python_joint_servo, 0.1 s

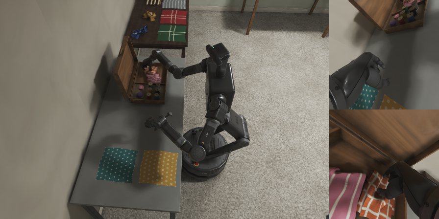R joints 53 12 45 58 -5 -73 -40, 603 -502 832, 0 0 -100, 99 -11 0, 23, tips 15 21 124, 15 74 126, 6 43 74, -10 41 66, -21 39 59. L joints 47 61 -37 111 78 -71 -6, 458 252 952, 0 0 -100, -71 71 0, 22, tips 15 -21 125, 15 -72 126, 7 -44 74, -10 -40 66, -21 -39 59. Torso joints 292. Base. Camera 288 1175 2336, 6 -62 -78, -100 -7 -2
right.servo_j([0.929, 0.201, 0.782, 1.005, -0.079, -1.278, -0.693])
right.gripper.move(0.023)
right.move_thumb(0.015, 0.021, 0.124)
right.move_index(0.015, 0.074, 0.126)
right.move_middle(0.006, 0.043, 0.074)
right.move_ring(-0.010, 0.041, 0.066)
right.move_little(-0.021, 0.039, 0.059)
left.servo_j([0.826, 1.057, -0.653, 1.946, 1.364, -1.232, -0.110])
left.gripper.move(0.022)
left.move_thumb(0.015, -0.021, 0.125)
left.move_index(0.015, -0.072, 0.126)
left.move_middle(0.007, -0.044, 0.074)
left.move_ring(-0.010, -0.040, 0.066)
left.move_little(-0.021, -0.039, 0.059)
torso.move(0.292)
base.move(0.000, 0.000, 0.000)

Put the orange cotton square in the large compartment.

right.servo_j([0.925, 0.201, 0.783, 1.000, -0.077, -1.270, -0.694])
right.move_index(0.015, 0.073, 0.126)
